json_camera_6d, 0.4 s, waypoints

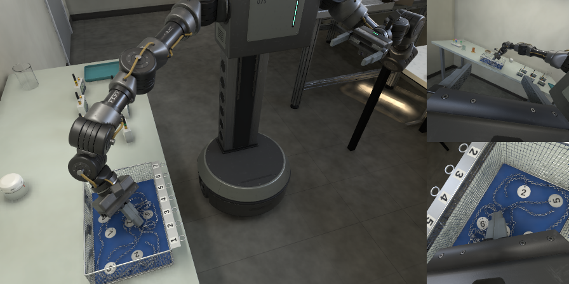R -207 216 821, 50 79 36, -50 60 -62, 0. L 413 -275 912, -84 42 -35, -55 -64 53, 110. Camera 1534, 0 -72 -69
{"right": {"position": [-0.207, 0.216, 0.821], "rotation": [0.708, -0.129, -0.694, -0.501, 0.600, -0.623], "gripper": 0.000}, "left": {"position": [0.413, -0.275, 0.912], "rotation": [-0.003, -0.637, -0.771, -0.546, -0.645, 0.535], "gripper": 0.110}}

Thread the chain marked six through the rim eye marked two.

{"right": {"position": [-0.204, 0.206, 0.820], "rotation": [0.710, -0.133, -0.692, -0.502, 0.593, -0.630], "gripper": 0.000}, "left": {"position": [0.413, -0.276, 0.912], "rotation": [-0.004, -0.637, -0.771, -0.546, -0.644, 0.535], "gripper": 0.110}}
